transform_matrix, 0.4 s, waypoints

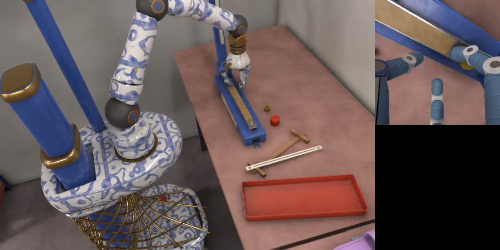R 525 141 863, -1 0 -100, 9 100 0, 46, tips 0 -30 147, 31 11 147, -26 15 147. Camera 131 -788 1662, 11 70 -71, 94 -30 -15
matrix: -0.996 0.091 -0.008 0.525 0.091 0.996 0.004 0.141 0.008 0.004 -1.000 0.863; gripper: 0.046; thumb: 0.000 -0.030 0.147; index: 0.031 0.011 0.147; middle: -0.026 0.015 0.147

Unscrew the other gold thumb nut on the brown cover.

matrix: -0.996 0.089 -0.004 0.537 0.089 0.996 0.004 0.163 0.004 0.003 -1.000 0.863; gripper: 0.041; thumb: 0.000 -0.029 0.146; index: 0.022 0.014 0.146
